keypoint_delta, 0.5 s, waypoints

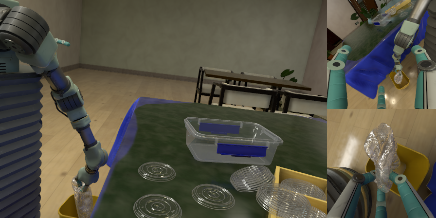R -298 708 1150, -32 87 39, 91 39 -13, 1, tips 0 -10 148, 7 3 149, -8 3 149. L -471 121 1210, 85 41 -33, -36 -1 -93, 142, tips 0 82 147, 71 -41 147, -71 -41 147. Camera 1084, 3 24 97, 99 -12 0

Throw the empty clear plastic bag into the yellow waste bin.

R501515500489495502510504499t500518490i477487484m523488485 L499514500501501500501501500
